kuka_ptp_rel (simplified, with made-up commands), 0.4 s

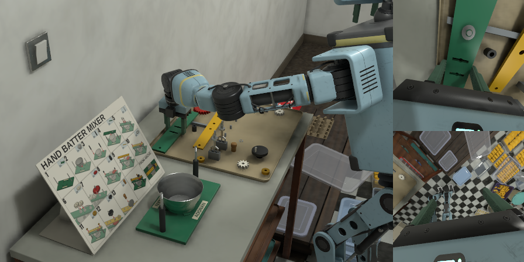R joints 11 126 26 117 126 -83 37, 383 -347 346, 0 0 -100, 0 -100 0, 110. L joints 89 45 -71 55 -102 80 -57, 599 445 24, 2 -4 -100, -91 -42 0, 56. Torso joints 441. Base. Camera -730 1453 1067, 65 -54 -53, -64 -77 1

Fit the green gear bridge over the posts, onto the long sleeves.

R: PTP_REL {A1 0.11, A2 -0.09, A3 -0.05, A4 0.09, A5 -0.03, A6 -0.03, A7 0.03}
L: PTP_REL {A1 4.68, A2 3.93, A3 1.11, A4 6.97, A5 0.97, A6 6.86, A7 2.97}
L: GRIP(47.0)
